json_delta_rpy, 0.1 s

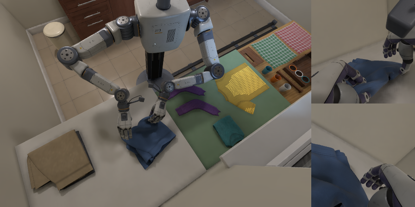R 607 -316 61, 36 -4 -93, 93 -12 36, 62, tips 15 8 125, 21 85 126, 4 85 125, -13 86 122, -27 85 110. L 553 -186 51, 23 -58 -79, -93 12 -36, 3, tips 16 -42 123, 20 -60 126, 3 -59 125, -13 -55 122, -28 -54 109. Base. Camera 796 -230 914, -36 11 -93, 22 97 3

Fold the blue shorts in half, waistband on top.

{"right": {"position": {"x": 0.2, "y": 0.2, "z": -6.4}, "grip": 0.65}, "left": {"grip": 0.00}}
